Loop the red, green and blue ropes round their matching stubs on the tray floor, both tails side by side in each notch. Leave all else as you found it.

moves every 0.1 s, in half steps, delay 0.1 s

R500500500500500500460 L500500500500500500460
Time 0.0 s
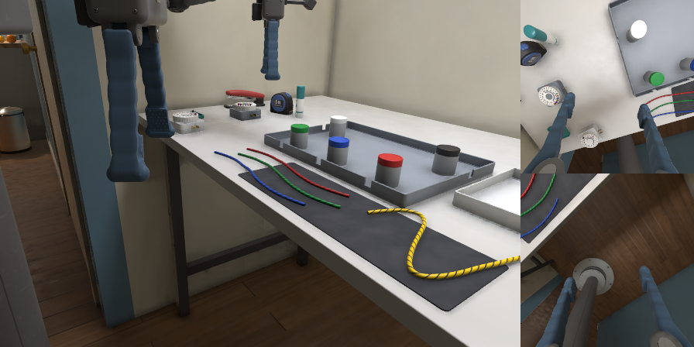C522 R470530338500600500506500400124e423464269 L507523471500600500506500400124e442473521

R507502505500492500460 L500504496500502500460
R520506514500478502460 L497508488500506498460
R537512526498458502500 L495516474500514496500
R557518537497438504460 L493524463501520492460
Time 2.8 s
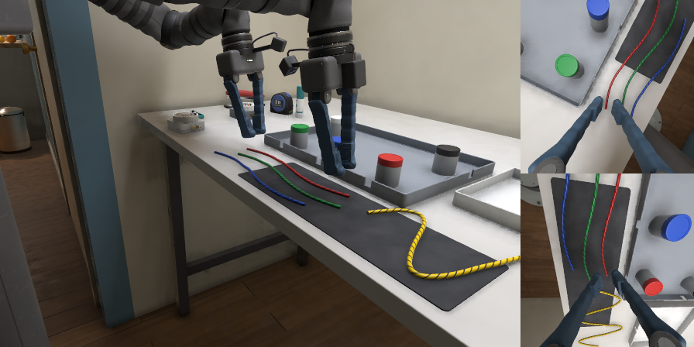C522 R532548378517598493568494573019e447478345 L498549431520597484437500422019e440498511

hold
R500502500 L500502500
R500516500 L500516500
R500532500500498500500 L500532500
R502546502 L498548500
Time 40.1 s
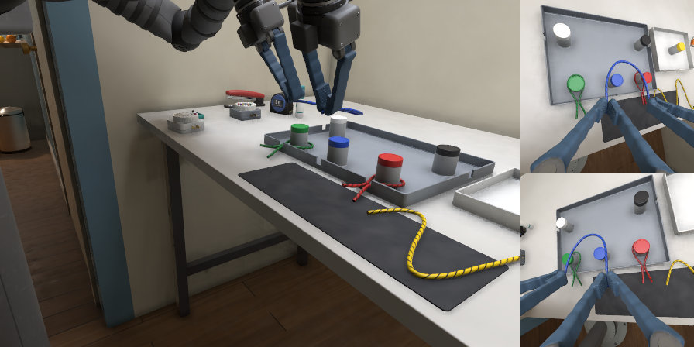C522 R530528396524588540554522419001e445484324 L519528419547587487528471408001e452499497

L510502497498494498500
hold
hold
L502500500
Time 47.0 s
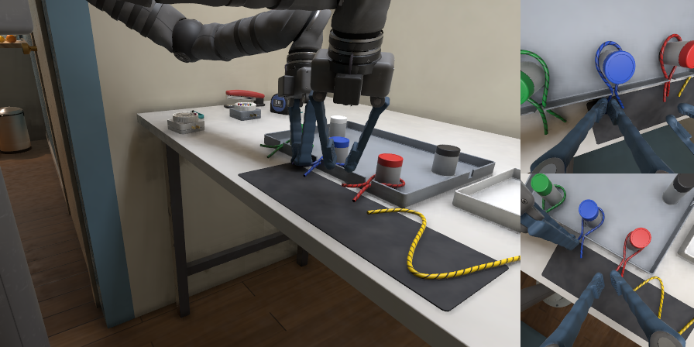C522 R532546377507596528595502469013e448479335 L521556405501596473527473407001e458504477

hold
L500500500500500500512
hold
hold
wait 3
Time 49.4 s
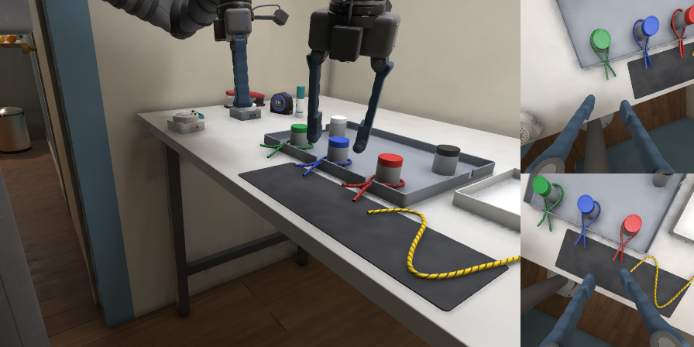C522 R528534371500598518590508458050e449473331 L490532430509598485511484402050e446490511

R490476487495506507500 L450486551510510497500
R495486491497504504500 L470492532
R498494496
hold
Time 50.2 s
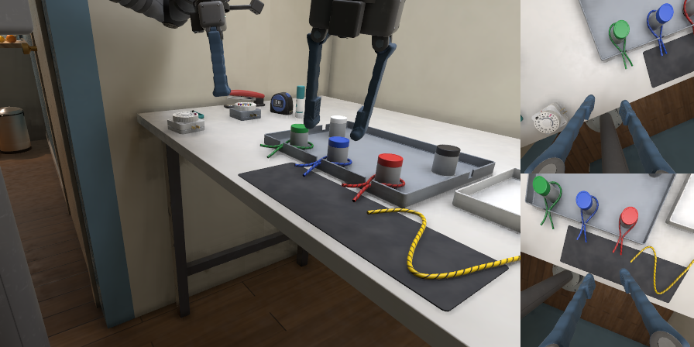C522 R526529368496599515588510453050e449470332 L481529440511599490504490401050e439484520

hold
hold
hold
hold
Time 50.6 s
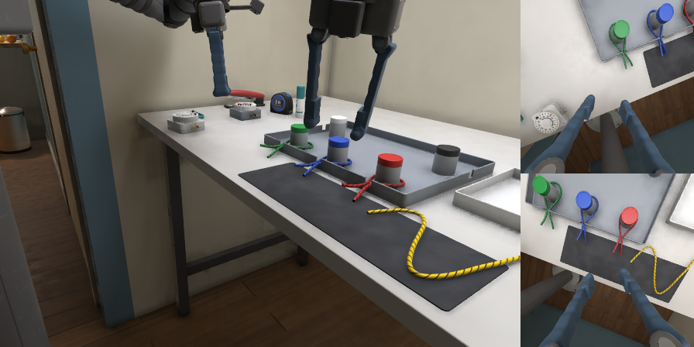C522 R526529368496599515588510453050e449470332 L481529440511599490504490401050e439484520

hold
hold
hold
hold
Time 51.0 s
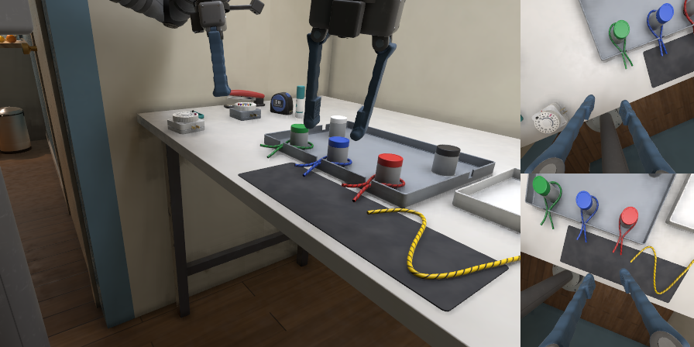C522 R526529368496599515588510453050e449470332 L481529440511599490504490401050e439484520

done
